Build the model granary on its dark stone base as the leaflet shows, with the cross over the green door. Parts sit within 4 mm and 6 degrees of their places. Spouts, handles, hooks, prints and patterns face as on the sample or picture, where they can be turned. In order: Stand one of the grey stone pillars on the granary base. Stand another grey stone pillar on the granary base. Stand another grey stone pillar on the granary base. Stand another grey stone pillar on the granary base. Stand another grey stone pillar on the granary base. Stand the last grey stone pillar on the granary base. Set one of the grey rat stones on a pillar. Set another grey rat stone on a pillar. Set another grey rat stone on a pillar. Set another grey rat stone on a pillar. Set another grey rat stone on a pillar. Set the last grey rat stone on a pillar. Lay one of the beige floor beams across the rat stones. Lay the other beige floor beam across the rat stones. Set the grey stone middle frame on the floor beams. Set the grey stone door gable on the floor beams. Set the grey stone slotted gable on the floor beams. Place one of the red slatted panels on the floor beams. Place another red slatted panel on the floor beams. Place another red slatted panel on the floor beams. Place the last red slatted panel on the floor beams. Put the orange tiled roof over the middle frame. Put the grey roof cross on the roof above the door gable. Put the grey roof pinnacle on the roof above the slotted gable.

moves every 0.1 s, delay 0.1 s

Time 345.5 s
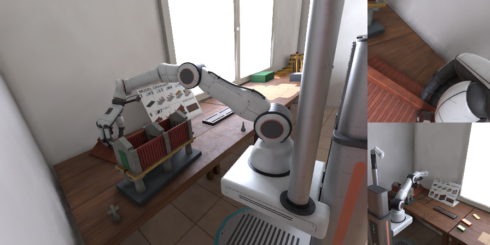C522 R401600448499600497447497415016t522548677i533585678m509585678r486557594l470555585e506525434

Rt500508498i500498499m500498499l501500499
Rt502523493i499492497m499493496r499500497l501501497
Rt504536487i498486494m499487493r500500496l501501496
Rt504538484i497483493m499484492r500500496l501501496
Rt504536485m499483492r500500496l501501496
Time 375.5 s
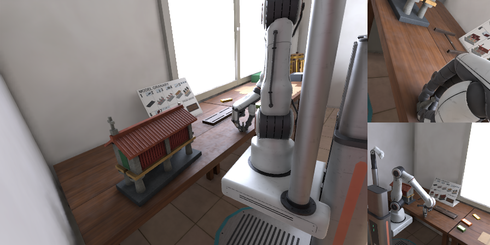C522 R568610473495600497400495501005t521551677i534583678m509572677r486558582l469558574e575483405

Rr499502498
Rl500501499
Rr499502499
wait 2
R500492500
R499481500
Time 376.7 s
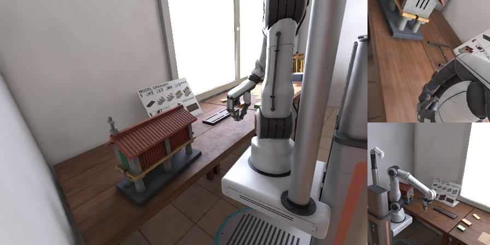C522 R560592473496600497400496497005t521551676i534583678m508572677r485561579l468560572e571483394

R454473496500493501500
R454472494499494501500
R455472491499494502500
R456472489500494502500
R456472486500494502500
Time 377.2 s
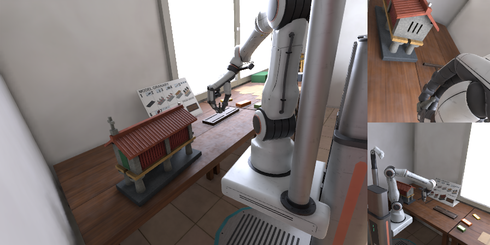C522 R535577470497600496401497484005t521551676i534583678m508572677r485561579l468560572e573484385

R458472482500494502500
R459472479500493502500
R461472477499493502500
R463472475499494502500
R465472472499494502500
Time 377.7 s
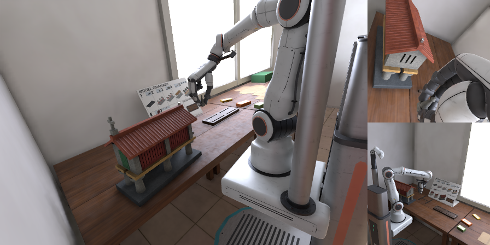C522 R513562460498600496404497472005t521551676i534583678m508572677r485561579l468560572e579485381

R466472470499494502500
R467472467499494502500
R470473465499494502500
R473475464499494501500
R475478465499495501500
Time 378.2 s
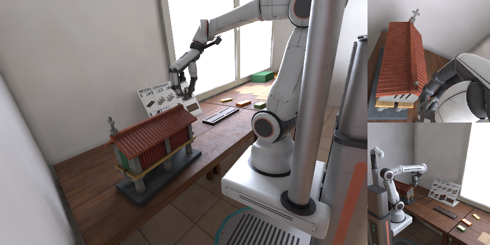C522 R495547443498600496408497461005t521551676i534583678m508572677r485561579l468560572e586486380

R481491473
R488503483
R495506492
hold
hold
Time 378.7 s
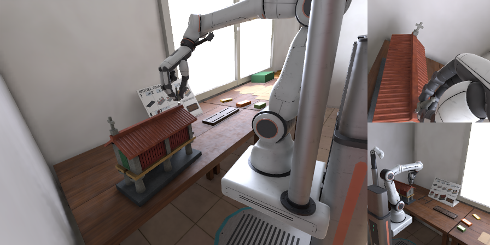C522 R488544432498600496409496458005t521551676i534583678m508572677r485561579l468560572e590486381

hold
hold
R501502501499498501500t501510497i498491497m501500500
R501505502499497501500
R501506502499498500500
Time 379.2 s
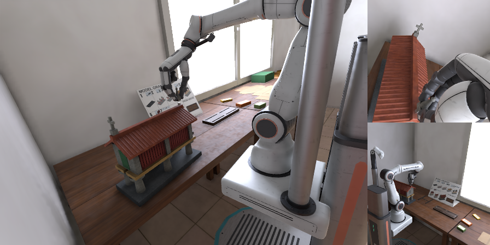C522 R488545432497600495410495456005t521551676i533583678m509572677r485561579l468560572e590486381

R501504500t501506498i499492497m500501500
R500504500
R500504500i499493498
R500505500t502507498
R501504500
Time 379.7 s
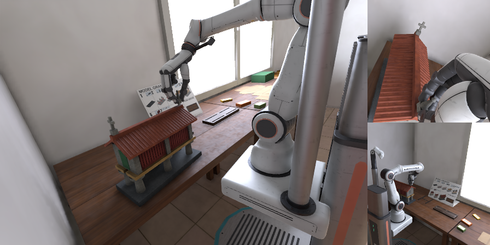C522 R488548433497600494411495455006t521550676i534583678m509573677r485561579l468560572e589486382

R501504500
R500504500
R500503501
hold
R501501500
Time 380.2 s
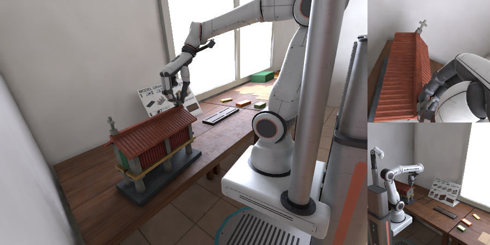C522 R488550433497600494411494455006t521551676i534583678m509573677r485561579l468560572e589486382

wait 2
Rt501504499i499496499
R500502500t501500500i500499500
Rt500499500i500501500m500501500
Rt500498500i500502500m500502500
Rt500498500i500503500m500503500
R501499500t500497500i500503500m500504500
